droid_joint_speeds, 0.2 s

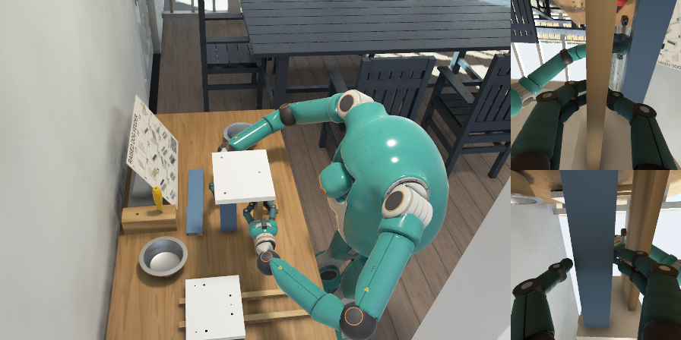R joints 45 50 -46 78 -22 59 -15, 488 -91 166, 4 100 0, -100 4 0, 67, tips 0 -43 145, 12 42 147, -12 41 147. L joints 49 59 -56 109 -13 35 -16, 397 14 234, 0 -100 1, 100 0 0, 11, tips 0 14 145, 12 -14 146, -12 -14 147. Torso joints 474. Base. Camera 561 966 1283, -11 -72 -68, -99 12 4

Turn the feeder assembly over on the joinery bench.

[-0.06, 0.11, 0.06, -0.07, 0.05, 0.18, -0.03, 0.35, 0.000, -0.003, 0.001, 0.000, 0.000, 0.000, 0.000, 0.000, 0.000, -0.01, 0.00, 0.00, 0.00, 0.00, 0.01, 0.00, 1.00, 0.000, 0.000, 0.000, 0.000, 0.000, 0.000, 0.000, 0.000, 0.000, 0.000, 0.000, 0.000, 0.00]
